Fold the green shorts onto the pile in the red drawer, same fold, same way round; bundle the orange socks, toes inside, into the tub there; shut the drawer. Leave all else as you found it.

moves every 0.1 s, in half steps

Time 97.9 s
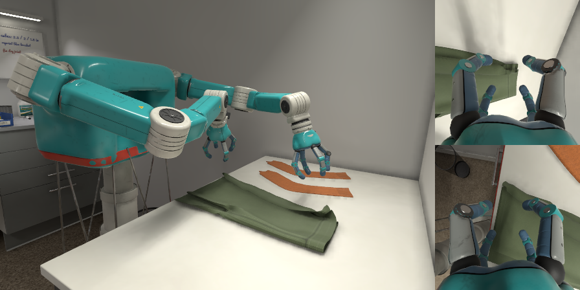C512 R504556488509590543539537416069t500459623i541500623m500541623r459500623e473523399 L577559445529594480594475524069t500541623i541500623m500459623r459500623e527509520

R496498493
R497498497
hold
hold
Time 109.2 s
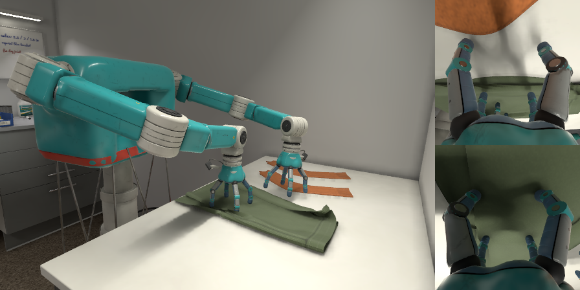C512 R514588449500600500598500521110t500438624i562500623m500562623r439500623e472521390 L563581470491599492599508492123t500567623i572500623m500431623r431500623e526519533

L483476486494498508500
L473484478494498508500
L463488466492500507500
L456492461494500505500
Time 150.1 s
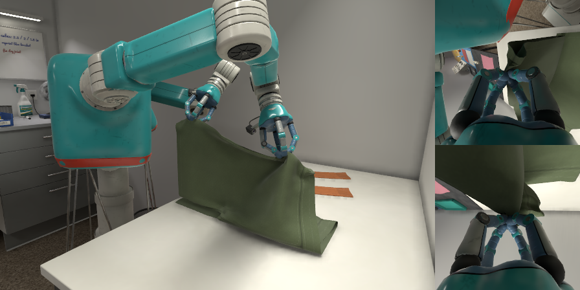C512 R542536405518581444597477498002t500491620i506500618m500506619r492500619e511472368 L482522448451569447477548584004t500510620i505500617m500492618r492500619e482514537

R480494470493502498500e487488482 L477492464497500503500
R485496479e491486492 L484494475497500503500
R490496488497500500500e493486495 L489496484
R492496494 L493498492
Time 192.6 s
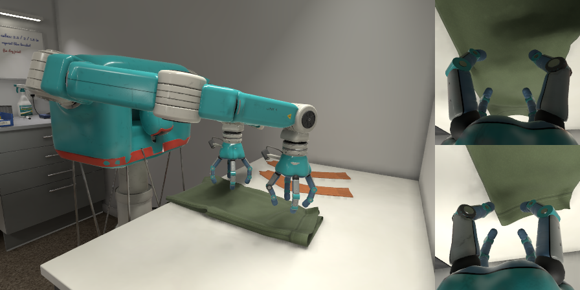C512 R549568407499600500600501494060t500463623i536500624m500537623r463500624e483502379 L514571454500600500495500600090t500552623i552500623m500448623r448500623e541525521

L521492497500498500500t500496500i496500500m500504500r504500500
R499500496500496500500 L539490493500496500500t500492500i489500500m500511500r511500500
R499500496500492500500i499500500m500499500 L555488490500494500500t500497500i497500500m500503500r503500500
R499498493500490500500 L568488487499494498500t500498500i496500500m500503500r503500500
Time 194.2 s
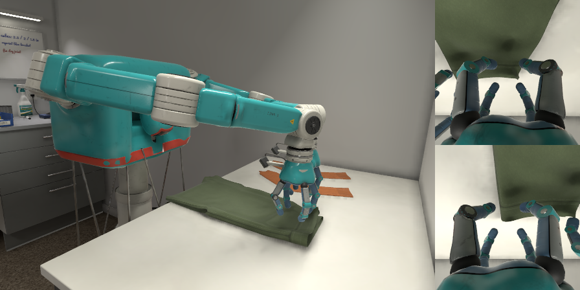C512 R550570401500600500598500519057t500465623i536500624m500535623r465500624e483504377 L566570431499600500480500598052t500534622i532500622m500469622r468500622e538514497

R499498496500496500500 L524502485500498497500t500501501r497500501
hold
hold
L498498501
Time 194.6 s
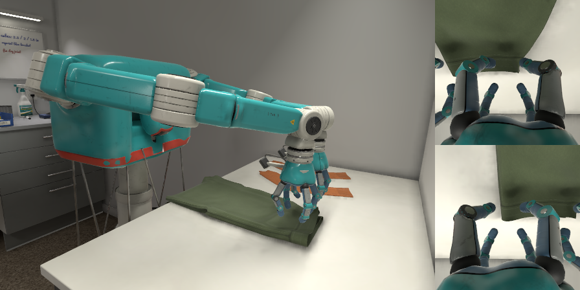C512 R550570400500600500598500521057t500465623i536500624m500535623r465500624e483504377 L569570429500600500479500598055t500535623i534500623m500466623r466500623e537513493

hold
hold
R502498499503500497500 L504498502498500501500
R503500495505500496500 L511500507495500504500
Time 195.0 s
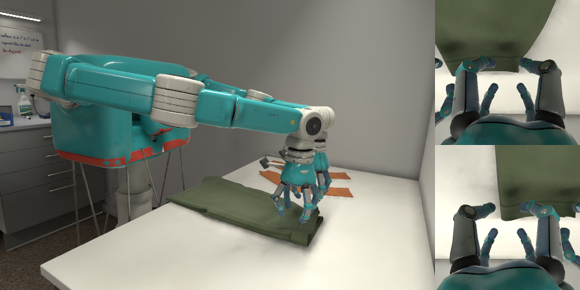C512 R551571400501600501598499521057t500465623i536500624m500535623r465500624e482504377 L570571429499600499479501598056t500535623i535500623m500466623r466500623e537513493

R507504489506500495500 L518502508493500504500
R508504488508500493500 L522504510491500505500
R507502489508500493500 L521502509491498505500
R505500493507500496500 L514500507
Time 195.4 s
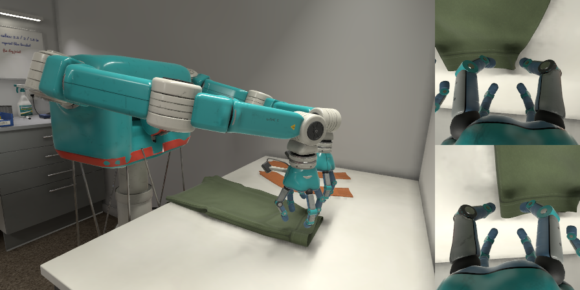C512 R553572397505600506598494521057t500465623i536500624m500535623r465500624e481506374 L574572430496600493478506597056t500535623i535500623m500466623r466500623e537513494

L507498505498500501500
R500498500
hold
hold
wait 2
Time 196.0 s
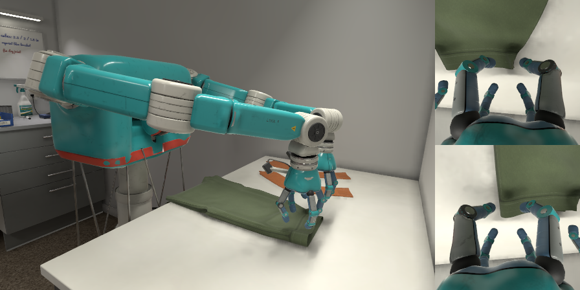C512 R553572397505600508598494521057t500465623i536500624m500535623r465500624e481506375 L575572431495600493479506597056t500535623i535500623m500466623r466500623e537513494

R498502501e497512500 L497502500
R498516501e496546498 L497516500e496534498
R498532501e494576500 L498534501e493564498
R498544501e494590502 L498546501e492576497
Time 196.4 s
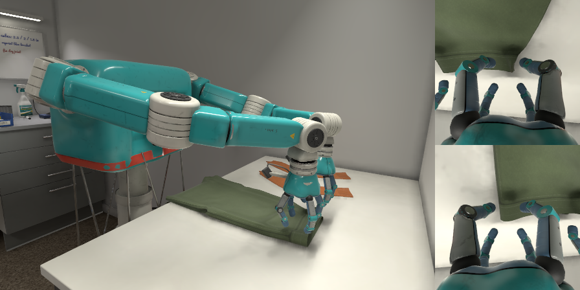C512 R553577397505600508598494521057t500465623i536500624m500535623r465500624e481515375 L575577430495600493479506598056t500535623i535500623m500466623r466500623e536520494

R499544498e494586505 L500544500e493570495
R499538498e495578504 L498538501e495564497
R500524500e495560507 L498522501e493548495
R500508500499502498500e497536508 Le492526494
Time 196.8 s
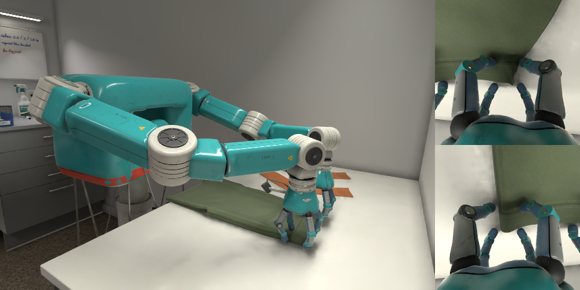C512 R553585397504600508598494521057t500465623i536500624m500535623r465500624e480532376 L575585430495600493479506598056t500535623i535500623m500466623r466500623e535534493

R498496501e498514507
hold
hold
hold
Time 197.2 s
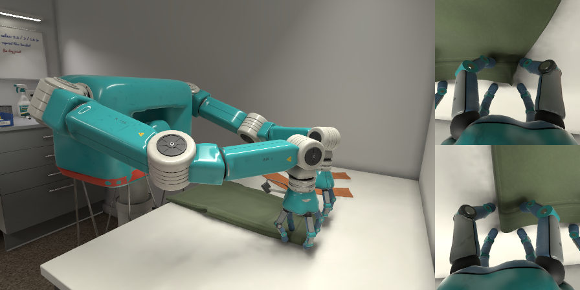C512 R553585397505600507598494520057t500465623i536500624m500535623r465500624e479534377 L575585431495600493479506598056t500535623i535500623m500466623r466500623e534535493

R498502501 L497502500
R497504503 L496504498
R498508504500498500500 L495508497
R500508503 L495508497497500500500
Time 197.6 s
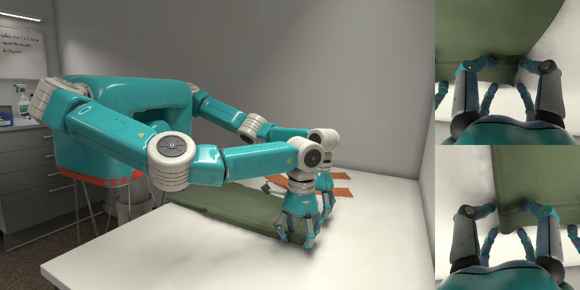C512 R553587397505600507598494521057t500465623i536500624m500535623r465500624e479534377 L574587430495600493479506598056t500535623i535500623m500466623r466500623e534536492

R500508503 L496508498
R498506504 L497506500
hold
hold
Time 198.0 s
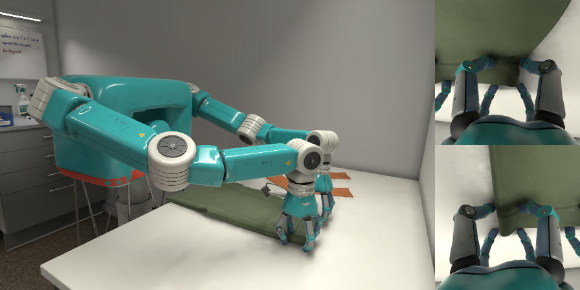C512 R553588398505600507597493521057t500465623i534500623m500535623r465500623e479535378 L574588430495600492479507598056t500535623i534500623m500466623r466500623e534536492

Ri501500500
R500504500r501500499 L497504500
Li501500501
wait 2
L497506500
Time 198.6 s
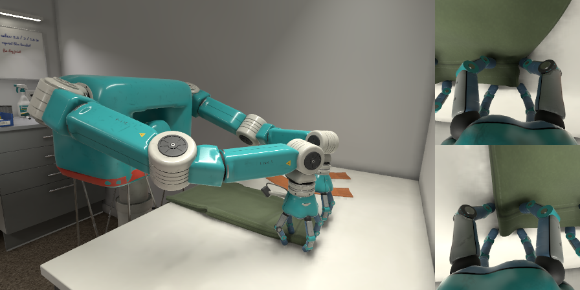C512 R553588398505600508597494521057t500465623i534500623m500535623r465500623e480534378 L574588430495600492479507598055t500535623i534500623m500466623r466500623e534536492

Ri501500501r499500501 Li502500501
R498504501 L497504500
Rt500503500i498500501m500497500r502500501 Li500500501
Rt500509498i488500498m500487497r513500497 Lt500492498i489500497m500510497r511500497
Rt500518494i476500492m500475491r525500491 Lt500485495i479500493m500521493r521500493
Rt500521492i471500488m500471488r529500487 L500506500t500481493i473500489m500526490r526500489
Rt500512496i481500493m500484494r516500494 Lt500488497i482500494m500516495r516500495
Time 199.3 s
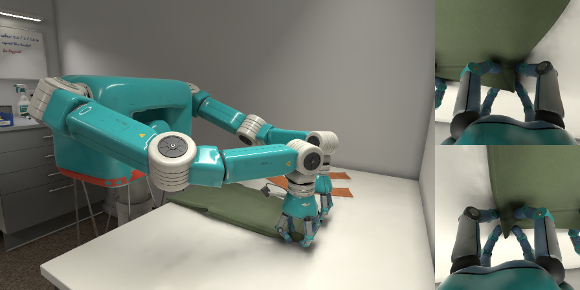C512 R553588398505600508597493521021t500481619i519500619m500515617r485500617e479535378 L574588429495600492479507598026t500522619i519500619m500482618r482500618e534537492

R499502496t500503501i494500499m500498501r502500501 Lt500496500i494500499m500504500r504500500
Rt500498503i501500503m500504504r495500505 L498500501t500502503i503500504m500497504r497500504
R499502498t500497503i503500504m500505505r494500505 L498502501i504500504m500496504r496500504
R500504500i503500503m500505504r495500504 Lt500503502i505500504m500496503r496500503
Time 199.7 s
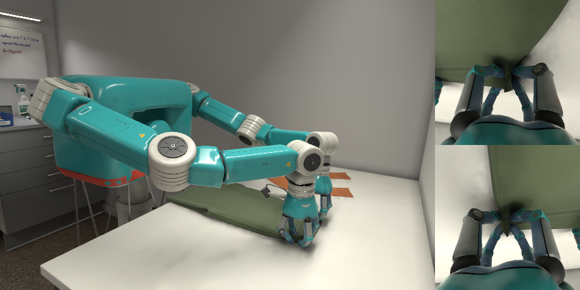C512 R553589398505600508598493521019t500482621i515500618m500514619r485500619e479535378 L574588429495600492479507597022t500518620i514500618m500483620r484500619e534537492

R498504501i504500503m500505503r496500502 L498504501t500503502m500497502r497500502
Rt500499501 L498506501t500503502i506500503r498500501
Rt500497501i507500503m500507502r496500501 Lt500505502i508500503m500496501r496500501
Rt500492502i511500504m500511503r492500502 Lt500508503i513500504m500491502r492500502
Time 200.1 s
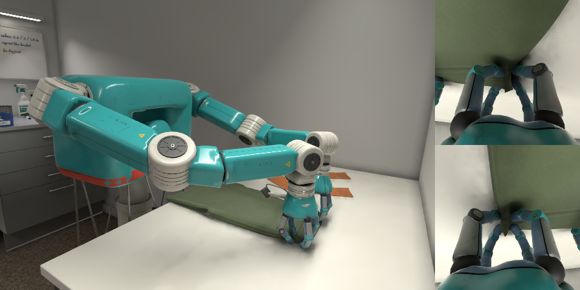C512 R553588398505600507598493521023t500481621i516500619m500517620r480500622e479535378 L574588429495600492479507597025t500519620i515500619m500481621r480500621e534537492

Rt500489502i514500504m500513503r489500502 Lt500511503i515500504m500489502r490500502
Rt500489502i515500504m500513503r490500502 L498506501t500512503i515500505m500490502r490500502
R498506501t500490502i515500504m500511502r490500501 L498506501t500512503i515500504m500491501r490500501
Rt500492502i515500504m500508501r491500501 L498506501t500511503i515500504r491500501
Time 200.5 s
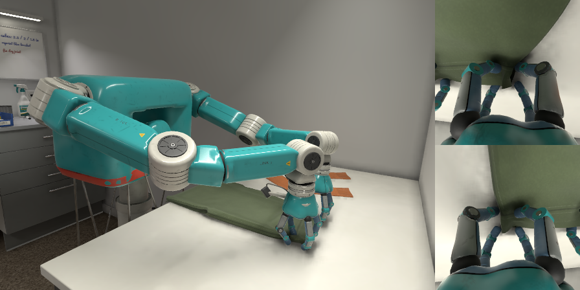C512 R553588398505600507598493521045t500472622i525500621m500530623r472500623e480535378 L574588429495600492479507597044t500527622i524500621m500470623r472500623e534536492

R497506500t500493501i514500503m500502500r492500501 Lt500511502i515500503m500498500r492500501
Rt500497501i507500503m500499500r497500501 L497506503t500503501i507500503m500503500r499500501
R498506501t500507498i492500498m500487496r511500497 Lt500493498i491500498m500512497r511500497
Rt500517494i477500492m500475490r525500491 Lt500482494i476500491m500525490r526500490
